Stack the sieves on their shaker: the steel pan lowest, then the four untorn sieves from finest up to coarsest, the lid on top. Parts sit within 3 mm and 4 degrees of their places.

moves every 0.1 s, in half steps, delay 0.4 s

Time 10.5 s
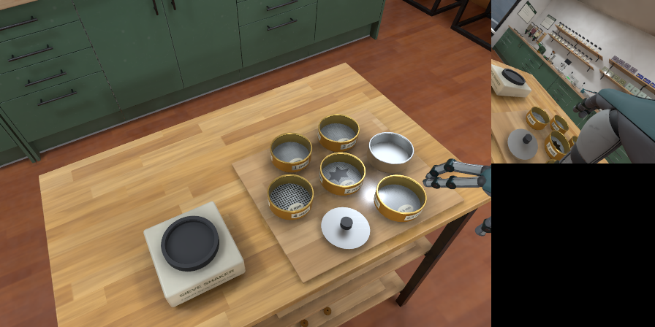C550 R579634334460588527433452557096t515488623i521606624m504606625e598519325

hold
B504500506
B513500520
B525501539
R497502503 B534502554
B539502561
B538502559
B533502551
B522501535
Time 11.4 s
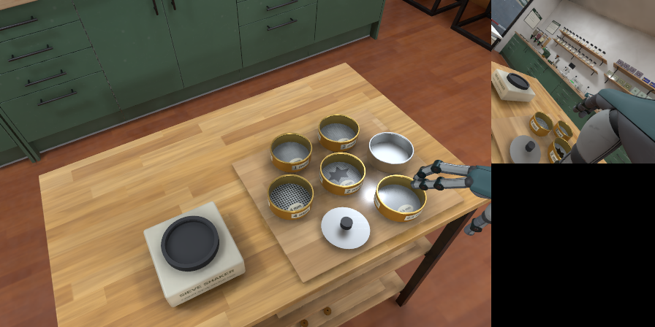C550 R572634334458588524429452551096t515488623i521606624m504606625e594519326

hold
R504498498
hold
hold
hold
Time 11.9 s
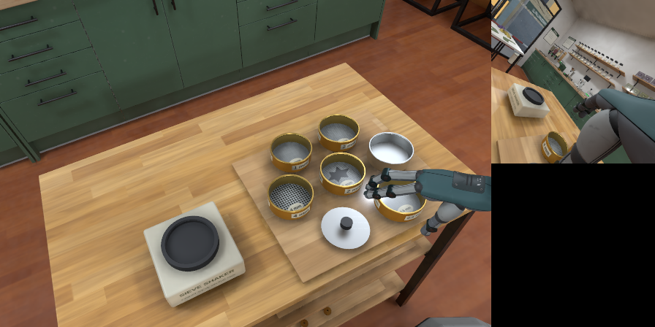C550 R555635333455588516421452538096t515488623i521606624m504606625e577518328

hold
hold
hold
Rt500496499i500505498m500502499
Rt498488495i500512494m500509495
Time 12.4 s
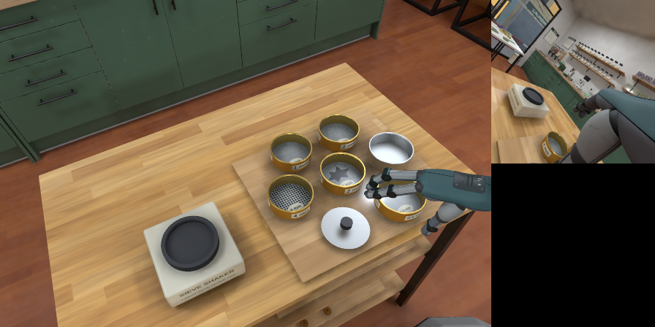C550 R556634333455588517421452539096t515488623i521606624m504606625e577519328

Rt501482489i500518489m500515490
Rt501481486i500518487m500516488
Rt501487489i500515487m500515489
Rt499494493i500504494m500510492
Rt497498497i500504495
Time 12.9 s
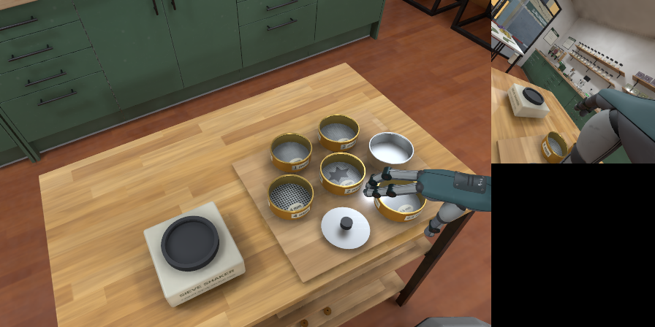C550 R556634333455588517421452539096t514481620i521612621m504612622e577519328

Rt498499498
R501500503t501504504i500492506m500492506
R503502509498502496500t502512510i500488510m500488510
R507506519496506492500i500488509m500488509
R511510531494510487500t501509507i500494504m500495504
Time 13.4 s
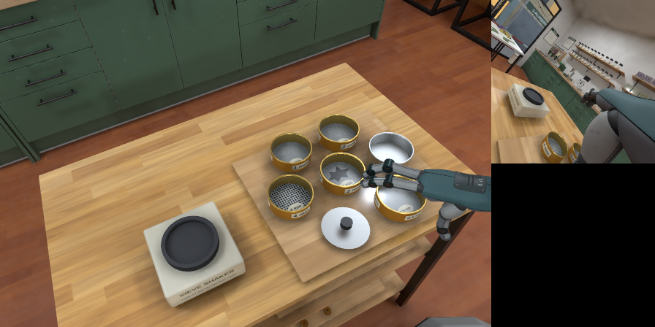C550 R556634332455588517421452539096t514464607i521628608m504630608e577519328

R513512542494512484500t500502502i500499501m500501500
R518514557492516480500t500499499i500495502m500499500
R521516566490518479500t500495496i500499500m500498501
R524516573488520478500t500501500
R525514579488520478500t500505502i500499500
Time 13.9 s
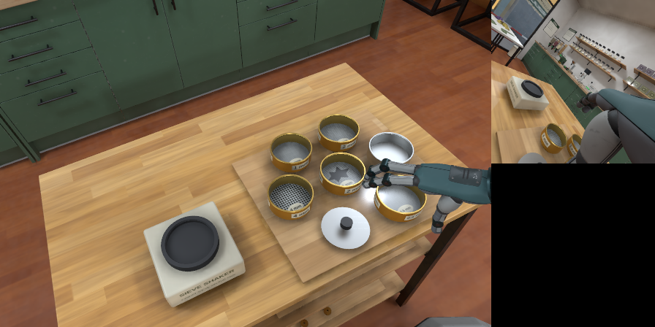C550 R558636337462591516420459544096t515477617i521616618m504618618e579516330

R526512584488522478500t500512505i500493503m500497500
R527512590487522480500t500501501i500501500m500500501
R528510595488522482500t500503501i500501500m500499501
R530506601488522485500t500496498i500505498m500501500
R530502604490522486500t500497499
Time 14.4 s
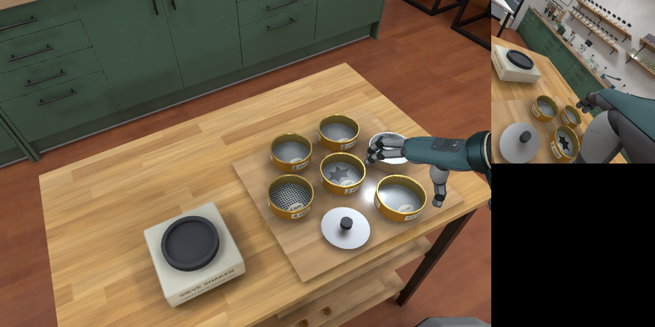C550 R563641354482598511423479560096t515478617i521614619m504616619e589508339

R532502605490522489500m500501500
R532502605493520493500
R534504601498520496500
R532504590501516498500
R527504575501514498500
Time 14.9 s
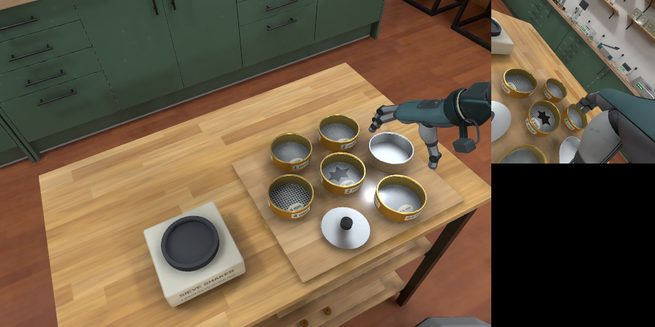C550 R571643379497600502435497576096t515479618i521616618m504616619e601504348

R520504554500510500500
R515504536500506500500
R510502518
hold
R502500501502500501500
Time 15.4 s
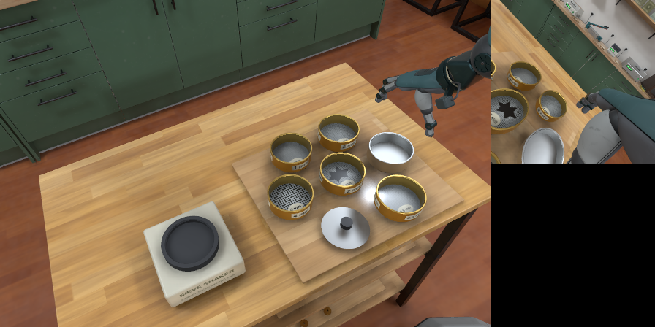C550 R577644401500600499447500585096t515478618i521616618m504617619e609507356

hold
hold
hold
R500510500e500510500
R500526500e500526500
